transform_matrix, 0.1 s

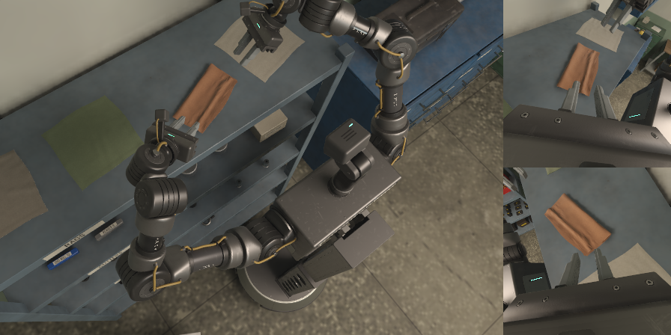R 470 49 97, 10 56 -82, 98 -18 0, 28. L 383 281 96, 41 -72 -56, -87 -50 0, 28. Camera -33 485 1009, 24 -27 -93, -61 -79 7
right matrix: 0.146 0.984 0.104 0.470 0.807 -0.179 0.562 0.049 0.572 0.002 -0.820 0.097; gripper: 0.028
left matrix: 0.278 -0.867 0.413 0.383 -0.484 -0.498 -0.720 0.281 0.830 0.000 -0.558 0.096; gripper: 0.028

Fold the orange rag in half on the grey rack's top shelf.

right matrix: 0.146 0.984 0.104 0.471 0.808 -0.179 0.561 0.050 0.571 0.002 -0.821 0.096
left matrix: 0.279 -0.867 0.413 0.384 -0.484 -0.499 -0.719 0.282 0.830 0.001 -0.558 0.096
